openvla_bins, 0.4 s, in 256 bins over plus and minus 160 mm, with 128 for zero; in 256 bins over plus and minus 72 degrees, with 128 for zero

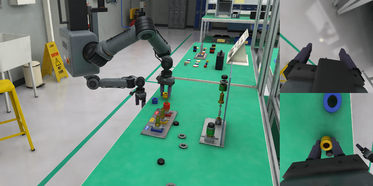R 163 9 1640, 0 92 39, -89 -17 41, 36. L 4 106 2086, 0 92 39, 46 35 -82, 94. Base. Camera 1468, 0 -92 -39

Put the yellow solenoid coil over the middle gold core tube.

126 89 92 128 128 128 67 128 128 128 128 128 128 255 128 128 128
